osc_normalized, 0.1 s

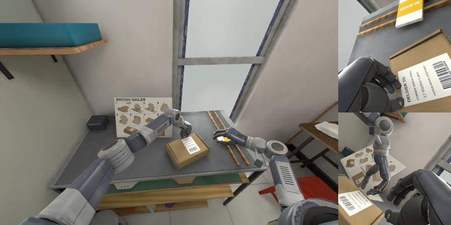R 491 -323 1001, 46 48 -74, 51 54 67, 14, tips 15 32 124, 23 61 125, 6 61 125, -10 40 66, -21 39 59. L 593 -165 928, -5 8 -100, -50 86 9, 13, tips 15 -33 125, 21 -61 125, 4 -61 125, -13 -61 122, -28 -63 109. Base. Camera 120 -12 1509, 78 -9 -62, -11 -99 0

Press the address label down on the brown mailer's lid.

[0.000, 0.000, 0.000, 0.000, 0.000, 0.000, 0.72, 0.000, 0.000, 0.000, 0.000, 0.000, 0.000, 0.000, 0.000, 0.000, 0.000, 0.000, 0.000, 0.000, 0.000, 0.000, 0.024, 0.007, -0.033, 0.000, 0.000, 0.000, 0.73, 0.000, 0.000, 0.000, 0.000, 0.000, 0.000, 0.000, 0.000, 0.000, 0.000, 0.000, 0.000, 0.000, 0.000, 0.000, 0.000, 0.000, 0.000]
